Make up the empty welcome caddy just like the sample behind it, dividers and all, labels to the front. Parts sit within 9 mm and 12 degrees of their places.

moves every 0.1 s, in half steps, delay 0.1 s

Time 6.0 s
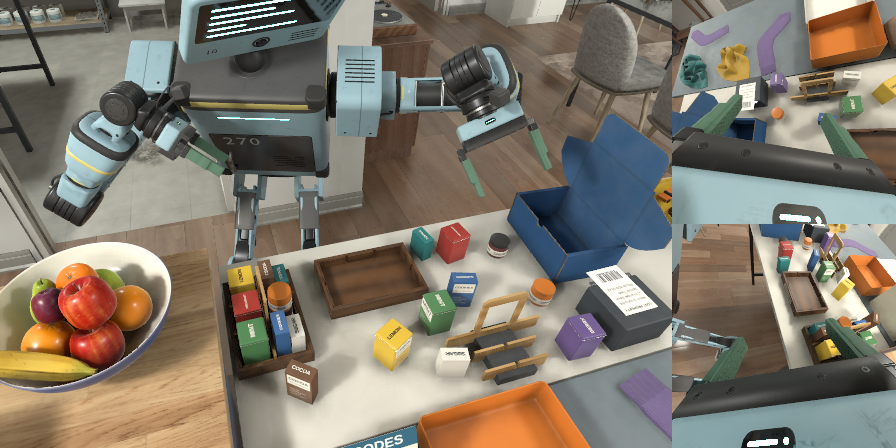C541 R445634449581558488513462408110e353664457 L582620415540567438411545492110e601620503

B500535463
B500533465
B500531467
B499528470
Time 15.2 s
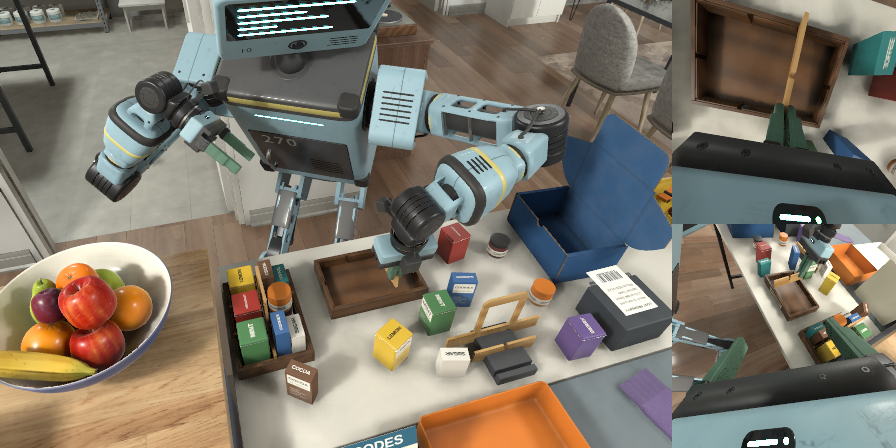C541 R455634450576558471493462408110e367664477 L533676410494597522596500528004e599610441

L500512500
L499510502
L499510502503500500500
L500510503504500501500
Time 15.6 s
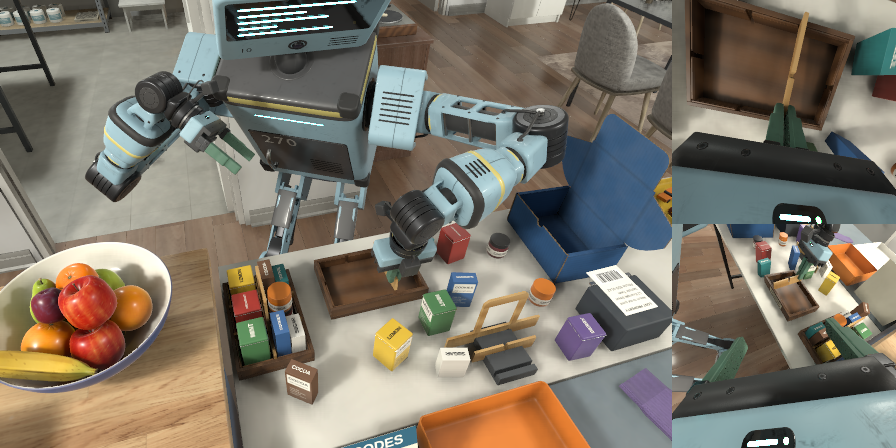C541 R455634450576558471493462408110e367664477 L533678410494597523596500528004e598610441

L499512504506500502500
L500512503506500502500
L499512502506500502500
L500514500506500502500
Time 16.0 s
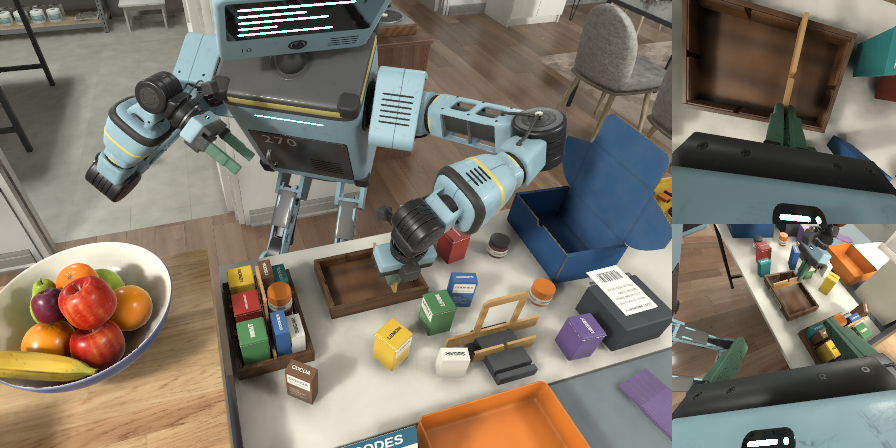C541 R455634450576558471493462408110e367664477 L533680410492596527596500528004e598611440

L500520500507500501500
L500522500507500501500
L500520500506502502500
hold
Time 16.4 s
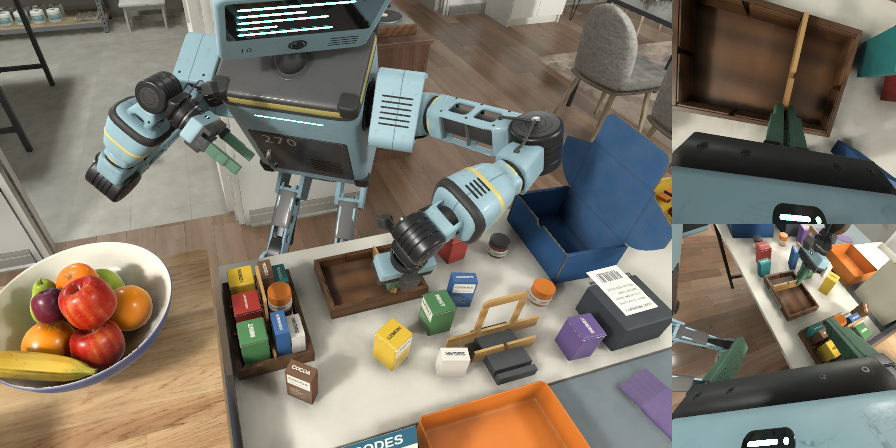C541 R455634450576558471493462408110e367664477 L533684410491594533596500527004e597613438

hold
hold
L502506501498500499513
hold
hold
